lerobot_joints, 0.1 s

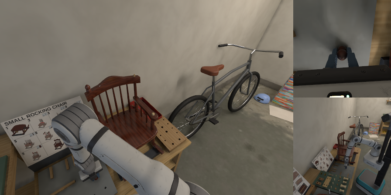R joints -51 59 108 0 13 28, 363 376 30, 0 0 -100, 40 -92 0, 23. Torso joints 485. Base. Camera 7 133 907, 75 -16 -64, -20 -98 0
{"j1.pos": -51.2, "j2.pos": 59.4, "j3.pos": 107.7, "j4.pos": -0.1, "j5.pos": 13.0, "j6.pos": 27.8, "grip.pos": 21, "t1.pos": 484.9, "forward.pos": 0.0, "left.pos": 0.0, "turn_left.pos": 0.0}

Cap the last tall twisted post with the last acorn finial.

{"j1.pos": -50.9, "j2.pos": 55.8, "j3.pos": 108.8, "j4.pos": -0.1, "j5.pos": 15.5, "j6.pos": 27.5, "grip.pos": 0, "t1.pos": 485.0, "forward.pos": -0.1, "left.pos": 0.0, "turn_left.pos": 0.0}
